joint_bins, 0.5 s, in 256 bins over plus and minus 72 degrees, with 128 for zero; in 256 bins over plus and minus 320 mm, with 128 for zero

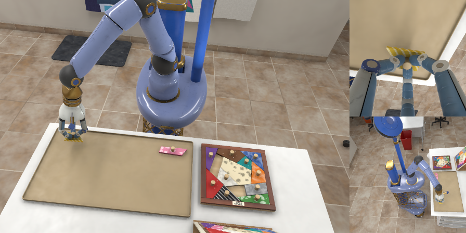R joints 26 20 -18 112 10 39 52, 405 -306 980, 14 -13 -98, -21 -97 10, 8, tips 0 -14 146, 10 5 146, -10 5 146. Torso joints 546. Base. Camera 1047 68 1788, -70 0 -72, -8 99 7

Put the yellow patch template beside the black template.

110 105 144 162 114 88 102 0 128 128 128 128 128 128 128 128 128 128 128 128 128
